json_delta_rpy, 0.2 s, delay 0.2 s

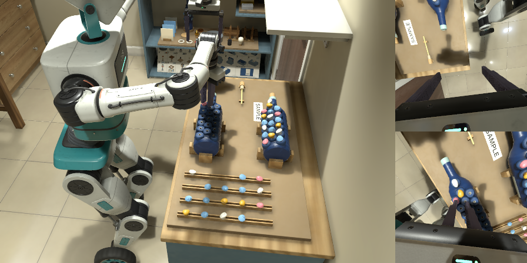R 436 51 162, 0 0 -100, 72 -69 0, 24. L 431 383 253, 0 0 -100, -99 12 0, 128. Base. Camera 385 -976 988, 1 72 -69, 100 -1 0

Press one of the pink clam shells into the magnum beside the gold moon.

{"right": {"position": {"x": 0.1, "y": 0.2, "z": -4.4}}}
